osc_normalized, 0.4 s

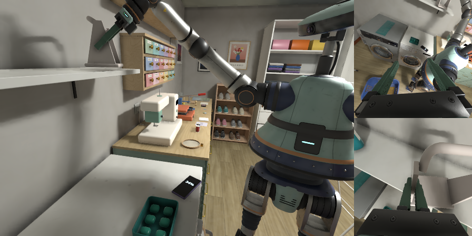R 457 -654 579, 48 -54 -69, -74 -67 0, 8. L 253 325 579, 28 -77 -58, -77 -54 35, 80. Camera 849 -118 532, -82 -48 -30, -52 86 3

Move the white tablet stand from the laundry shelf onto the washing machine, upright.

[-0.091, 0.535, 0.046, -0.007, 0.005, 0.324, 1.00, 0.000, 0.000, 0.000, 0.000, 0.000, 0.000, -1.00]
